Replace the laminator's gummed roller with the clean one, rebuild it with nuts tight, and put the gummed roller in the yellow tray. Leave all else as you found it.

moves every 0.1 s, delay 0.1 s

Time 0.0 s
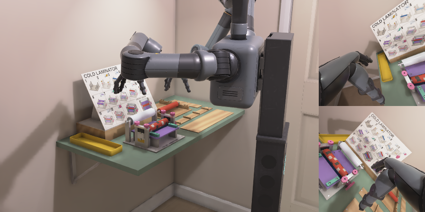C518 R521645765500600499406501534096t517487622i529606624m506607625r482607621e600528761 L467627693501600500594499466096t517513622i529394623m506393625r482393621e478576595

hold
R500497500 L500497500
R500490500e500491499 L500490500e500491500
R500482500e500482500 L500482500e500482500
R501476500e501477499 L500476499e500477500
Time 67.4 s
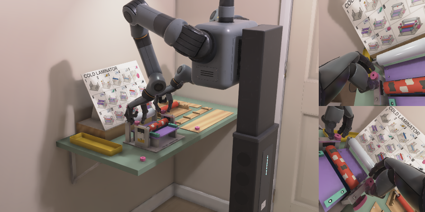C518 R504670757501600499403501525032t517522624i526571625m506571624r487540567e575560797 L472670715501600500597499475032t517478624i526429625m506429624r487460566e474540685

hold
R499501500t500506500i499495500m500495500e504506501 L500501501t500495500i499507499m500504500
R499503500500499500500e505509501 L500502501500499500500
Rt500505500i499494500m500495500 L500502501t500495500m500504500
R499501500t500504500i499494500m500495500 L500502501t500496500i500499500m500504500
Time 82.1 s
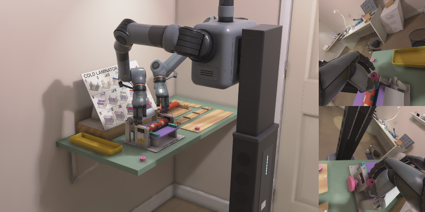C518 R504669758501600500500500400033t517522624i526571625m506571625r487540566e565570794 L472669716502600500499500600032t517478624i526429625m506429624r487460567e465561680

R499499497500554501500 L499500499500555501500e516475515
R500499497500555501500 L499499499500555501500
R500500497500554502500 L501499499500555501500
R499500497501554502500 L501500499500554500500
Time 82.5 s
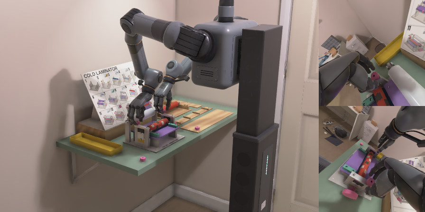C518 R504669757502600499426501432033t517522624i526571625m506571625r487540566e580565797 L472669715501600500573499568032t517478624i526429625m506429624r487460567e471551686

R497498497500554501500 L500500500500554500500
R497498499500554501500e488493498 L499500500501554500500e507480499
R500499501502551500500e500516501 L499500501501551500500
R504501500502532499500 L501499501500531500500
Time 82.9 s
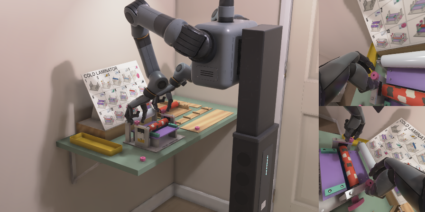C518 R503669757501600497400501507033t517522624i526571625m506571625r487540566e578558797 L472669715501600500600499493032t517478624i526429625m506429624r487460567e476541687

R504500500 L502499500500510500500
L501500501
hold
L499501500500500500500
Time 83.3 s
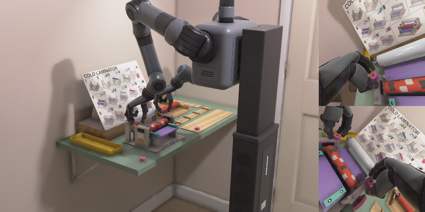C518 R504669758501600499403501525033t517522624i526571625m506571625r487540566e578562797 L472669716501600500597499475032t517478624i526429625m506429624r487460567e477539687

R500500498501500500500
Rt500506500i499494500m500494500 Lt500495500i499506500m500504500
R500502499500499500500e503505501 L500502501500499500500
R499503500t500506500i499494500m500494500e505508501 L500503501t500495500i499506500m500504500
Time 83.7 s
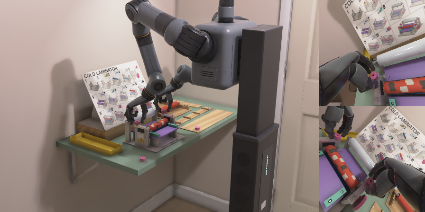C518 R504670757501600500403501525027t517525624i525568625m506568625r487540566e578562797 L472669715501600500597499475027t517475624i525432625m506431624r487460567e477539687

R498502501500499500500t500505500i500495500m500495500e505508501 L500502501500499500500t500496500i500505500m500504500e496505498
R499501500t501509498i500495499m500495498 L500501501t500496500i500501499m500504500e492505494
R500500500500499501500t503529489i499486495m500487494r500500498 L500501500500499500500t500501500i500500499m500504500e491505494
R500500500500498501500t506543478i498480491m500481489r500500497 L500500500500498500500t502481494i499512497m500507497r500500499e493504495
